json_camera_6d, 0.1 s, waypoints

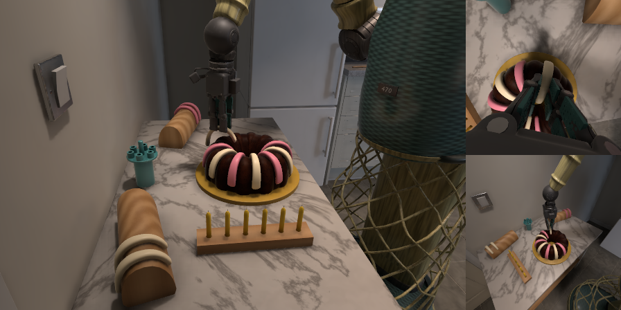R -34 -89 859, -3 88 47, 39 -42 82, 18. Base. Camera 462, 2 -89 -46
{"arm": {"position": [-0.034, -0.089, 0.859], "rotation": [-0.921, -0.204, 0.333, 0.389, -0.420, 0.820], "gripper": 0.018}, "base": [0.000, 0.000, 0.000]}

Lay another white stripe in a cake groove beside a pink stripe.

{"arm": {"position": [-0.034, -0.084, 0.859], "rotation": [-0.921, -0.204, 0.333, 0.389, -0.420, 0.820], "gripper": 0.014}, "base": [0.000, 0.000, 0.000]}
